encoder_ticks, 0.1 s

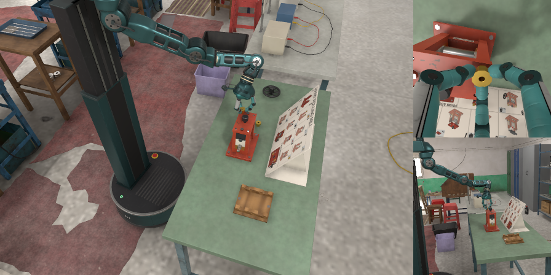R joints -28 56 30 -33 -109 -57, 570 190 203, -1 0 -100, 17 98 -1, 21, tips 0 -19 152, 16 9 151, -16 9 151. Torso joints 823. Base. Camera 958 -838 1233, -33 57 -75, 88 48 -2
1731,2680,2387,1675,803,1404,21,0,-19,152,16,9,151,-16,9,151,823,0,0,2048

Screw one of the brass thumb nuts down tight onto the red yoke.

1733,2694,2357,1680,812,1417,6,0,2,140,-8,-5,134,9,-6,134,823,0,0,2048
